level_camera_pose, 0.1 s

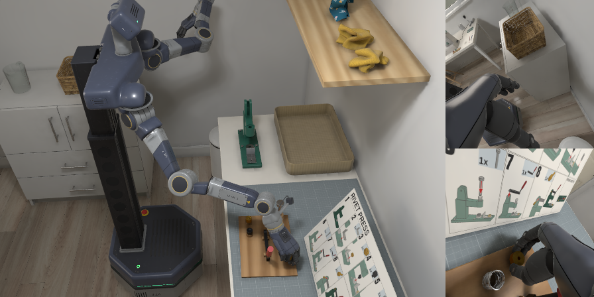R 194 1332 927, -1 100 0, 65 1 -76, 19, tips 15 30 124, 24 63 126, 6 65 125, -10 40 59, -21 40 53. L -212 1071 2180, 5 99 13, 97 -7 22, 96, tips 15 12 123, 21 -106 124, 4 -106 125, -13 -107 122, -28 -104 102. Base. Camera 1359, -2 65 76, 100 3 0
R548833482499600500565501424019t500500500i500500500m500500500r500500500l500500500 L447768795505599513597493522096t500500500i500500500m500500500r500500500l500500500 B500500500

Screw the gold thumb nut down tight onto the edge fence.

R550827483498600502567503426004t502519493i498490497m500491497r500501499l500500499
